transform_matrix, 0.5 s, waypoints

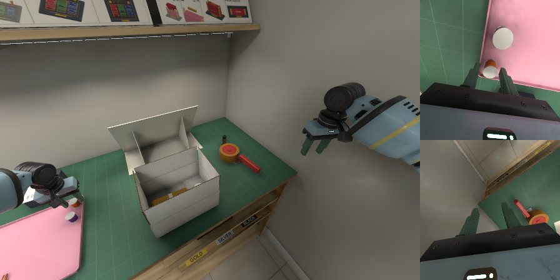R 530 -399 245, 3 0 -100, -8 100 0, 50. L 506 536 34, 12 5 -99, -45 89 -1, 42. Base. Camera 135 -5 626, 78 -4 -62, -6 -100 0
right matrix: -0.997 -0.077 0.033 0.530 -0.077 0.997 -0.002 -0.399 -0.032 -0.005 -0.999 0.245; gripper: 0.050
left matrix: -0.885 -0.452 0.115 0.506 -0.449 0.892 0.047 0.536 -0.124 -0.010 -0.992 0.034; gripper: 0.042
base: 0.000 0.000 0.000

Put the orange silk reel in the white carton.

right matrix: -0.997 -0.072 0.034 0.529 -0.072 0.997 -0.003 -0.399 -0.033 -0.005 -0.999 0.245
left matrix: -0.884 -0.452 0.117 0.500 -0.450 0.892 0.048 0.549 -0.126 -0.010 -0.992 0.033
